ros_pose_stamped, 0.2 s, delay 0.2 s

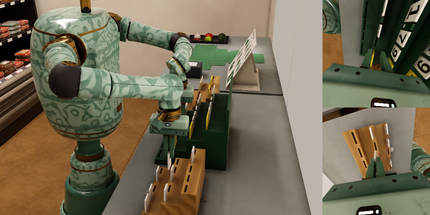R 418 -354 188, 0 -1 -100, -100 0 0, 4. L 391 -25 156, 0 0 -100, 100 0 0, 24. Base. Camera 610 -1361 778, -19 90 -39, 98 20 -1
right_pose: {position: {x: 0.4182, y: -0.3541, z: 0.1876}, orientation: {x: 0.707, y: -0.707, z: 0.003, w: 0.002}}
right_gripper: {position: 0.0039}
left_pose: {position: {x: 0.3909, y: -0.0249, z: 0.1562}, orientation: {x: 0.707, y: 0.707, z: 0.001, w: 0.000}}
left_gripper: {position: 0.0239}
base: {forward: 0.0000, left: 0.0000, turn_left: 0.000}

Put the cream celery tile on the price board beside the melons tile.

right_pose: {position: {x: 0.4142, y: -0.2934, z: 0.2027}, orientation: {x: 0.708, y: -0.706, z: 0.002, w: 0.003}}
right_gripper: {position: 0.0000}
left_pose: {position: {x: 0.3959, y: 0.0756, z: 0.1623}, orientation: {x: 0.707, y: 0.707, z: 0.001, w: -0.003}}
base: {forward: 0.0000, left: -0.0001, turn_left: 0.000}
